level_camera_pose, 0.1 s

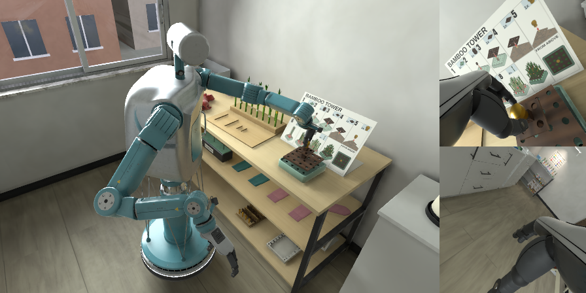R 26 821 523, -1 100 -1, 72 0 -69, 96, tips 15 -12 123, 21 106 124, 4 106 125. L 436 717 1078, 1 100 0, -61 0 -79, 18, tips 16 -24 124, 15 -70 125, 6 -43 71. Base. Camera 879, 1 57 82, 100 -2 0
R507705381499600499572500431096t500500500i500500500m500500500 L609679519501600500439500421018t500500500i500500500m500500500 B500500500

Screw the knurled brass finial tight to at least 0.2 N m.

L609679519500600500439500421017t500497500i500502500m500500503
